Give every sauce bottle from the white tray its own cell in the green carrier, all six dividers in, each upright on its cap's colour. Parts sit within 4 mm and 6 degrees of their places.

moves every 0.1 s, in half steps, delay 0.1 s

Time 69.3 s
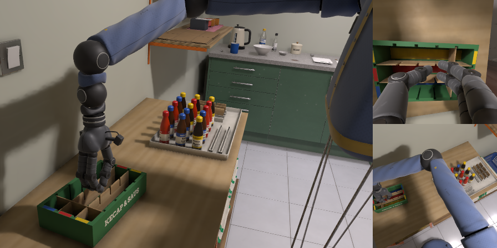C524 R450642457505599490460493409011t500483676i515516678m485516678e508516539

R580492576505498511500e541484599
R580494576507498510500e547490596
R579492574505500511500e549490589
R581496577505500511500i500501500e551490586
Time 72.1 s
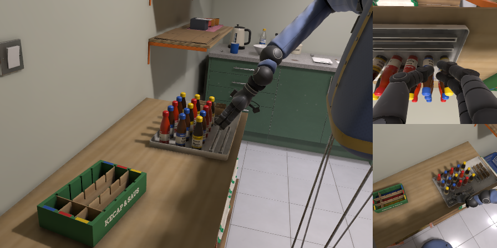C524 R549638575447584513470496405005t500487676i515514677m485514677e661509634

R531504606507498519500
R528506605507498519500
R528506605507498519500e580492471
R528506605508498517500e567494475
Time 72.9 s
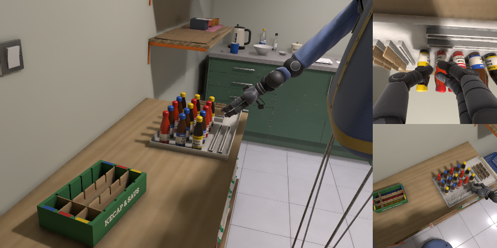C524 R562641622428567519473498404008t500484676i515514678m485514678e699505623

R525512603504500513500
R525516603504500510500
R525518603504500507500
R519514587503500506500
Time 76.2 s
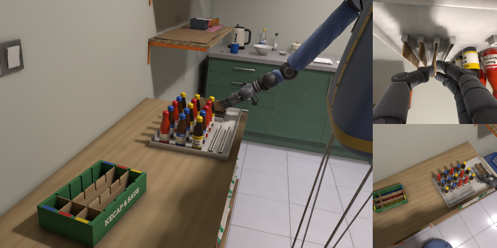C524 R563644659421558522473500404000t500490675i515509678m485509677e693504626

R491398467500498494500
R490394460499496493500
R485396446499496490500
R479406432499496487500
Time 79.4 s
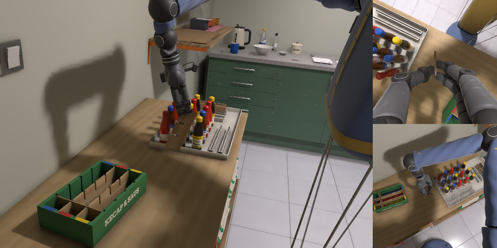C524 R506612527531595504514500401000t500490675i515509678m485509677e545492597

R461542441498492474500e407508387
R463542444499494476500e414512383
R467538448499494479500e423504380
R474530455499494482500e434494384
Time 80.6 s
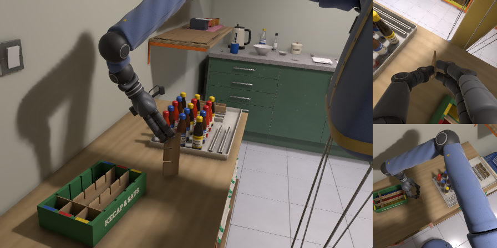C524 R494627509558582506520492402000t500489675i515509678m485509677e515492557

R503504497e493492484
R503504500e495496486
R501504499e493492484
R500506497e492494480
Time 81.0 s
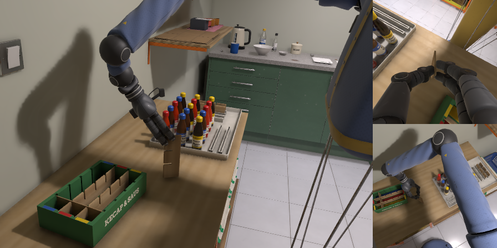C524 R494629509558581505519493402000t500489675i515509678m485509677e514490555

R500504497e492494480
R503506497
R501498499
hold
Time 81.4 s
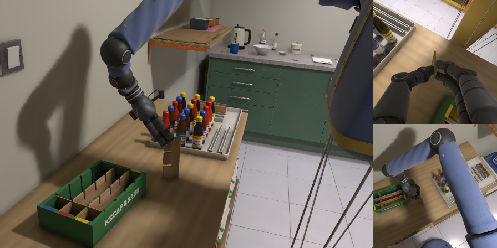C524 R494630509558581505519492402000t500490675i515509678m485509677e513488552

R503498497
hold
hold
hold
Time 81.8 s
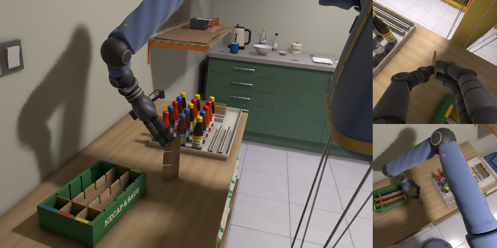C524 R494630509558582505519492402000t500489675i515509678m485509677e513488553

Rt500521489i500482491m500482491
R503500497t500509496i500492497m500492497
R501502499t500499500i500501500m500501500
Rt500498500i500502500m500502500
R506506500498500507500t500497500i500503500m500503500
R508506500497500517500t500497500i500503500m500503500
R511506503494500528500
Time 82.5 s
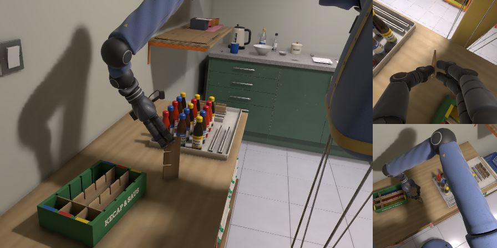C524 R494631509556583505519492402003t500487676i515512678m485512678e514488554

R513506502492500535500i500503500m500503500
R513506502491500537500t500498500
R513506499489500538500t500498501i500502500m500502500
R511508500490500539500
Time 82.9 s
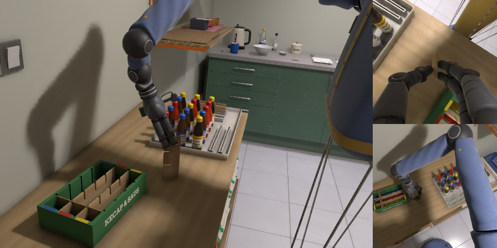C524 R496633510536593500522492403008t500484676i515515678m485515678e524485571

R511508500490500539500i500501500
R513508499489500538500e567522582
R513508499491500537500e575552588
R513510502491500537500
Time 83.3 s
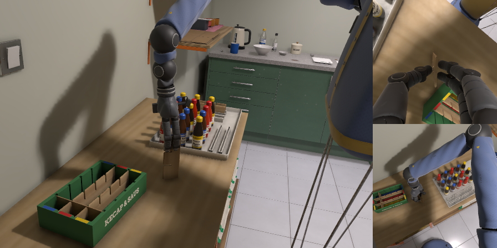C524 R497636509508599494524492403011t500482677i515516678m485516678e537487589

R511510503489500538500
R511510500489500538500
R513512499489500538500
R514512500490500539500
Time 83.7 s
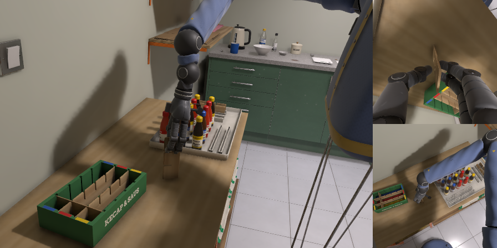C524 R498638510481597487526492404011t500482677i515516678m485516678e553497604

R514512500490500539500
R514512500489500538500e603566559
R513514499489500538500
R510514499490500539500
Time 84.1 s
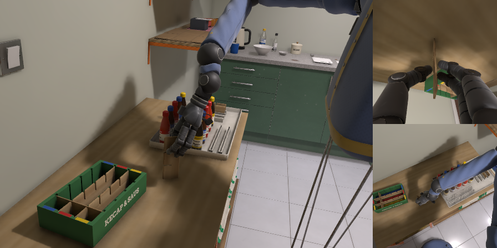C524 R500640510456588481527493404011t500483677i515516678m485516678e571509617

R511514500490498539500
R511512500489498538500
R511514500489500538500
R511516500490500539500
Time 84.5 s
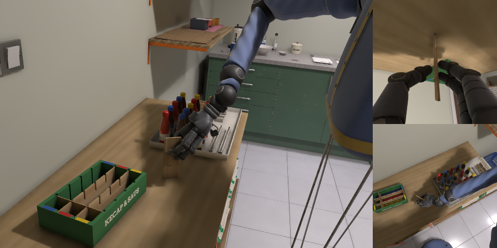C524 R502642510435572476529494404011t500483677i515516678m485516678e592526624

R510516502490500542500e562590496
R508516500490500542500
R510518499490500542500
R510518499490500542500
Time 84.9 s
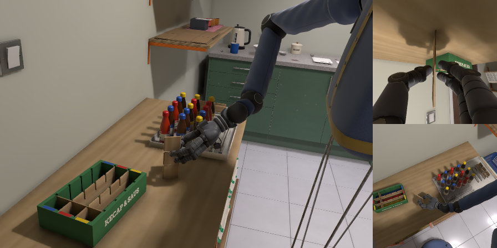C524 R503645511418550473529496405011t500483677i515516678m485516678e604544624

R513518499492500541500
R511514497492500535500
R509510497494500528500e532564478
R504506496498500518500e530544485
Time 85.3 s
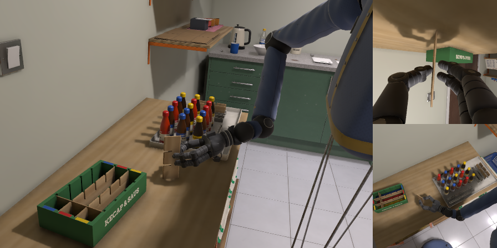C524 R505648512408525470530498405011t500483677i515516678m485516678e609560619

hold
R502498496500500503500
hold
hold
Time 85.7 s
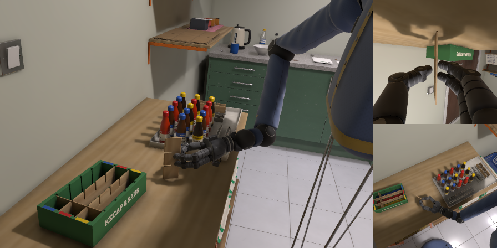C524 R505648512406518470530499405011t500483677i515516678m485516678e613565617

hold
hold
R499498496
hold
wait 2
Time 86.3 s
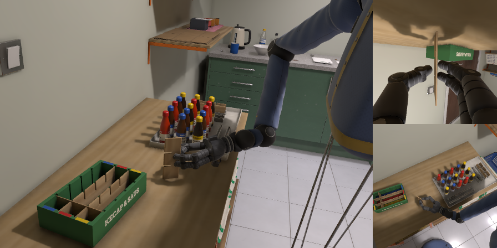C524 R505648512406518470530499405011t500483677i515516678m485516678e613566616

R506498497
R511498497
R514498498
R514498498t500504500i500496500m500496500
Rt500505500i500495500
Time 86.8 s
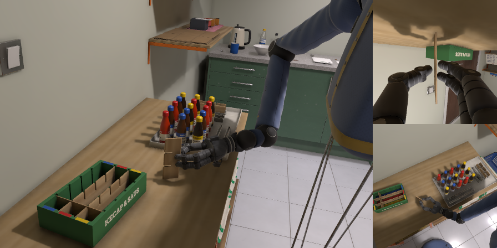C524 R507649511406518470530499405011t500483677i515516678m485516678e614566617

R503498497t500505500i500495500m500496500
Rt500505500i500495500m500495500
Rt500502500i500495500m500495500
Rt500505498i500497499m500497499
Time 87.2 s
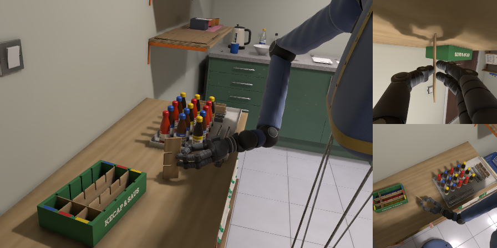C524 R508649511406518470530499405002t500488677i515511678m485512678e614566617

Rt500516492i500489495m500490495
R501494499t500525486i500482491m500482491
R502474496499502496500t500527484i500479489m500480489
R497454494499504490500t500527485m500479490
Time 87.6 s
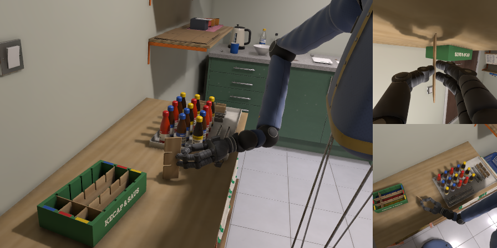C524 R508648512406518470530499405000t500489676i515510678m485510678e615566617

R486444485499506482500e494454522
R477446475499506473500e477448519
R466452467498508469500e463452513
R461458462498510466500e447450508
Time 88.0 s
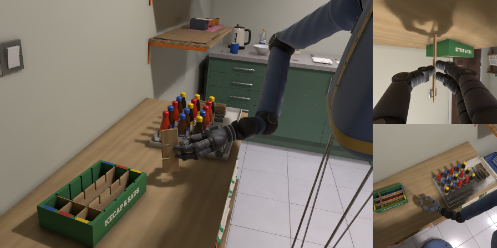C524 R505639509408529474526494404000t500490676i515509678m485510677e613558620

R460462461498510463500
R461462462498510463500
R468468469499510467500
R474474475499508473500
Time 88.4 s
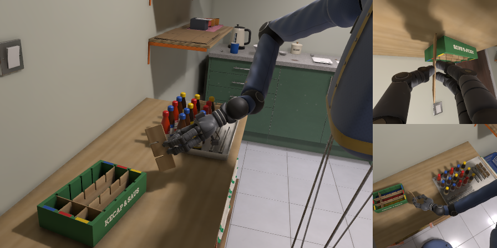C524 R496632502417551479516486402000t500490676i515509678m485510677e599548620

R477476478499506476500
R478478477499506476500e418422486
R477480478499506476500
R475482477499506476500
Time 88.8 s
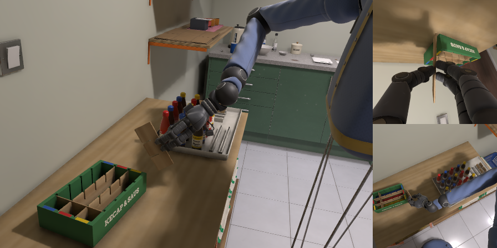C524 R491627497426565483507483402000t500490676i515509678m485510677e583535618

R474482475499506473500
R468484469499508470500
R459484465499510467500e382428427
R452488458498512463500
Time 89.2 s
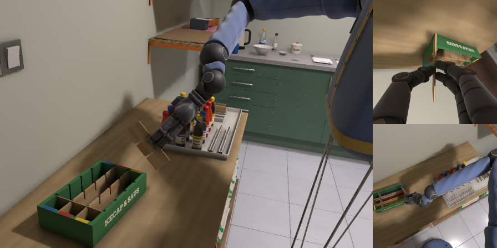C524 R485624492437576485500481402000t500490676i515509678m485510677e563522610

R445492450500512459500
R442500445500512459500
R438504440498512460500
R437512439498512460500e416490400
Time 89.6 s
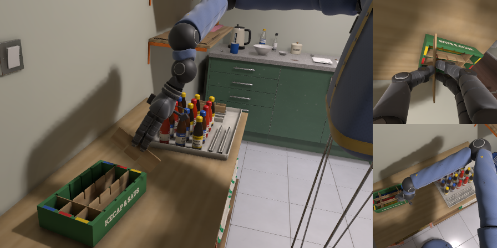C524 R473623483457590488487481403000t500490676i515509678m485510677e539511591

R432516437500512462500e419494395
R431516436498512463500
R430518437498512463500
R430520437498512463500
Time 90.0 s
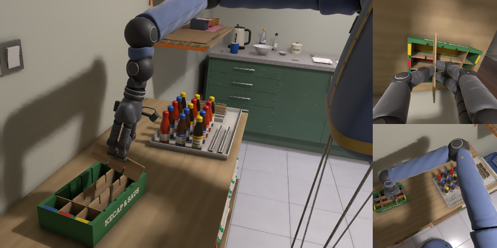C524 R459627470484598489473485405000t500490676i515509678m485510677e522510569

R432520437497512465500
R443516446498510472500e447506374
R456512459499508479500e458484388
R474502475500504489500e479486429
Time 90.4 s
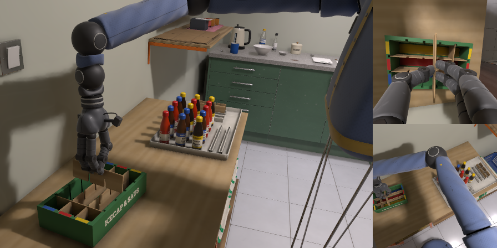C524 R445632458509599487463491408000t500490676i515509678m485510677e509513543

R492498491e490500469
Re497506491
hold
hold
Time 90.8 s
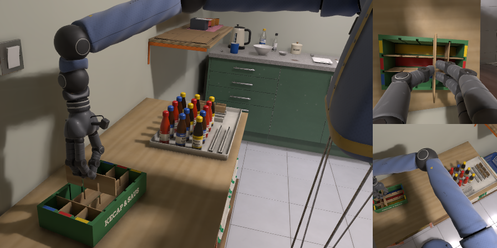C524 R441633455514598487461493408000t500490676i515509678m485510677e506512534

R503502497499502501500
R504504499497504503500
R503508500498504504500
R503512500
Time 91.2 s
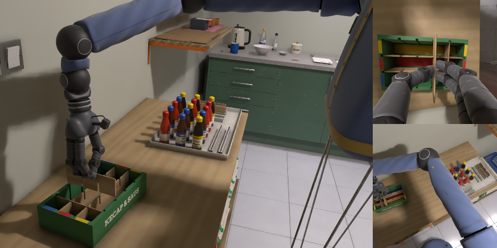C524 R441633456513598485459492409000t500490676i515509678m485510677e507512536

R501508499
hold
hold
hold
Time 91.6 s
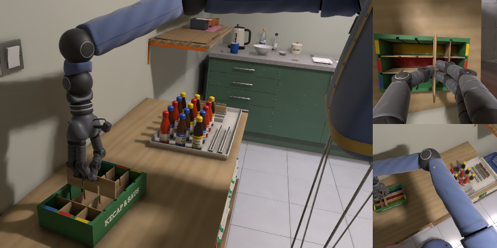C524 R441635456512598485459491409000t500490676i515509678m485510677e507514537

hold
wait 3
R503504497500500497500
R503512494
R502518496
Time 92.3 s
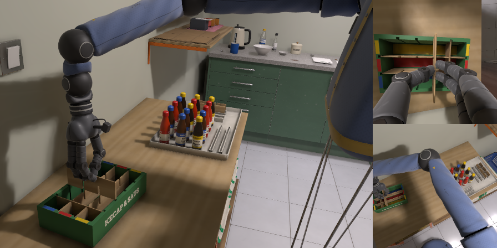C524 R441636456513598485459492409000t500490676i515509678m485510677e507514536

R502516496t500526486i500478489
R503510497
hold
hold
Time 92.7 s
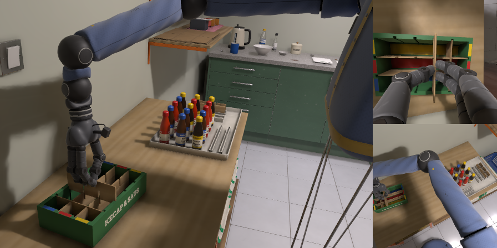C524 R441640456513598485459492409000t500490676i515509678m485510677e507516535

hold
R500514497
R500530497
R502538496
R501536499500502500500e498522483
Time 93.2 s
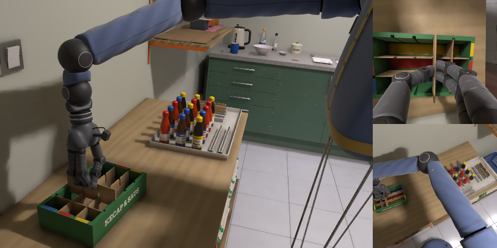C524 R441643456513598485459492409000t500490676i515509678m485510677e507519534

R501536499
R503532497t500520490i500483492m500484493
R503520497t500507497i500494498m500494498
R500506497t500499500i500501500m500501500
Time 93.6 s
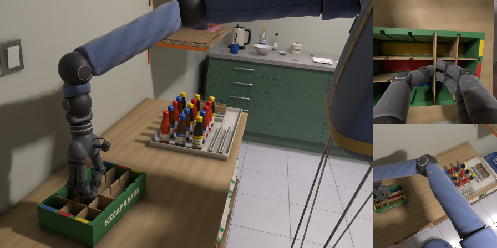C524 R441651456513598485458492410000t500490676i515509678m485510677e507523532

Rt500498500i500502500m500502500
R501498499t500497500i500503500m500503500
Rt500497500i500504500m500504500
Rt500497500
